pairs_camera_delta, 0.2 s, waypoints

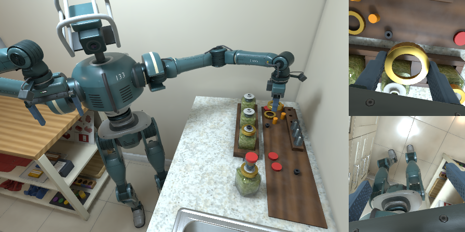R -366 1 661, 11 78 61, -95 26 -16, 110. L 455 -52 923, 14 78 61, -37 61 -70, 59. Base. Camera 761, -11 -78 -61

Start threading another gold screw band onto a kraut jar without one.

R: position x=+0 y=+0 z=+0 | L: position x=-12 y=-26 z=+20 rotation rx=-2.9 ry=-18.9 rz=-16.2 grip=-11 | base forward=+0 left=+0 turn_left=+0.0
